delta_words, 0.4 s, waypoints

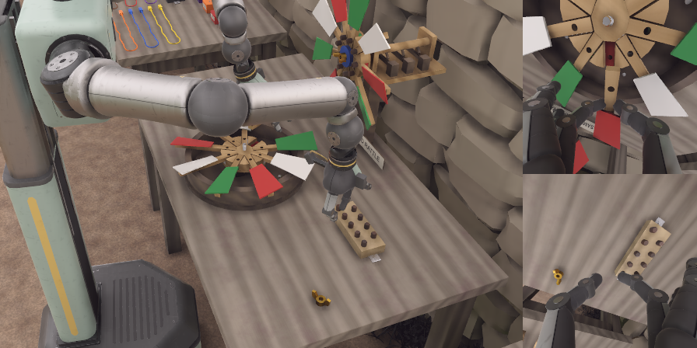R 183 906 977, 4 100 6, 58 -7 81, 22, tips 0 -20 145, 23 102 129, 0 19 146, -23 100 132. L 9 918 1384, 30 95 10, -74 16 66, 9, tips 0 14 143, 23 -77 145, 0 -13 146, -23 -78 145. Base. Camera 1049, 0 63 77, 100 -1 0

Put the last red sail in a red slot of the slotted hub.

R right 0 tipaway 0 open 1t500501500i500499501m500500500r500504497 L down 29 near 21 ccw 1 close 9t500485494i500503501m500525488r500503501 B500499500
